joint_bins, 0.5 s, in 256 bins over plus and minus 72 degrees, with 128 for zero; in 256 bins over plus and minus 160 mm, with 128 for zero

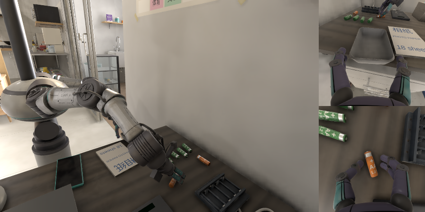R joints 120 49 -60 52 -104 67 154, 285 -589 22, 58 0 -82, 24 -96 17, 29, tips 0 -20 96, 8 20 97, -8 20 97. L joints 85 -19 70 72 5 10 -1, 282 -288 19, 14 -94 -32, -99 -15 0, 83, tips 0 50 96, 8 -49 97, -8 -49 97. Torso joints 91. Camera 29 -843 381, 56 74 -37, 81 -59 4

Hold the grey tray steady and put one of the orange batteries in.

125 130 131 126 129 127 128 90 128 128 128 128 128 128 128 128 128 127 123 127 119 129 124 128 255 128 128 128 128 128 128 128 128 128 128
